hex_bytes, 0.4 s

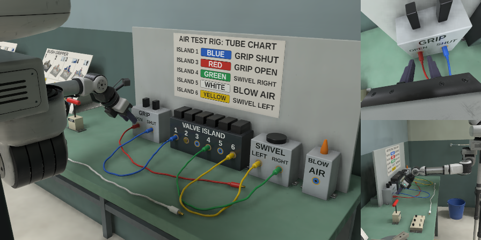R -195 433 1272, 42 75 52, 77 2 -64, 32. Base. Camera 521, 0 33 95, 100 1 0

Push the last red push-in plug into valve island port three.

820B4F63968A7C0982B53800800800
